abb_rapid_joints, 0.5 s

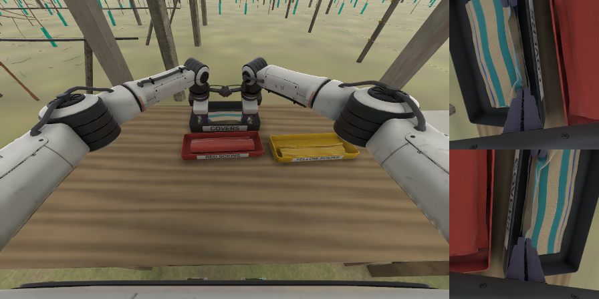R joints 87 6 -93 42 -101 70 -52, 698 -87 47, 33 1 -94, 94 2 33, 2. L joints 85 5 -87 42 72 -73 -50, 695 85 46, 33 0 -95, -95 -1 -33, 2. Torso joints 356. Base. Head 0 49. Camera 148 0 472, 66 0 -75, 0 -100 0
T_ROB_R: MoveAbsJ [87.3,5.5,-93.5,41.9,-100.7,69.9,-52.0], vmax, fine, tool0;
T_ROB_R: g_MoveTo 2.0;
T_ROB_L: MoveAbsJ [84.7,4.9,-86.7,41.9,72.4,-73.1,-50.4], vmax, fine, tool0;
T_ROB_L: g_MoveTo 1.8;
Set_torso [355.6];
Set_base [0.0,0.0,0.0];
Set_head [0.0,48.8];

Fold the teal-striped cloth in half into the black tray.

T_ROB_R: MoveAbsJ [86.9,5.0,-93.3,40.7,-100.0,70.5,-53.0], vmax, fine, tool0;
T_ROB_R: g_MoveTo 0.0;
T_ROB_L: MoveAbsJ [84.3,4.6,-86.5,41.1,72.8,-73.6,-50.9], vmax, fine, tool0;
T_ROB_L: g_MoveTo 3.1;
Set_head [0.1,48.8];
